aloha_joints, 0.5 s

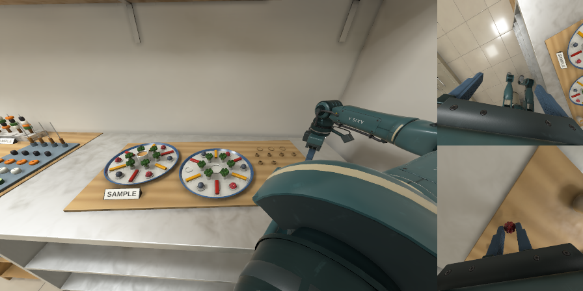R joints 79 125 -84 89 -84 88 -36, 124 -684 62, -1 0 -100, -1 100 0, 24. L joints 142 20 -130 54 -42 106 -157, 506 223 369, 0 0 -100, 0 -100 0, 110. Torso joints 336. Base. Head -49 32. Camera 88 -68 426, 56 -64 -52, -75 -66 0
[2.486, 0.357, -2.272, 0.951, -0.737, 1.857, -2.735, 1.00, 1.384, 2.177, -1.468, 1.559, -1.467, 1.532, -0.629, 0.22, 0.336, 0.000, 0.000, 0.000, -0.855, 0.550]

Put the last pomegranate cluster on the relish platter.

[2.486, 0.358, -2.273, 0.954, -0.737, 1.855, -2.734, 1.00, 1.331, 2.087, -1.290, 1.768, -1.445, 1.627, -0.448, 0.20, 0.336, 0.000, 0.000, 0.000, -0.855, 0.550]
